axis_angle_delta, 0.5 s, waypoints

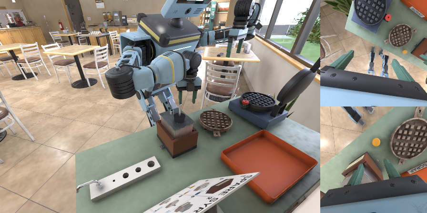R 369 -181 177, 0 0 -100, 59 81 0, 57. L 399 166 358, 0 1 -100, 0 -100 -1, 110. Base. Camera 759 -692 555, -64 54 -54, 66 75 -3

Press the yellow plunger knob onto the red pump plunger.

right position: -2.0 4.0 -11.0; rotation: 0.23 -0.19 0.95 1.4
left position: 0.0 0.0 0.0
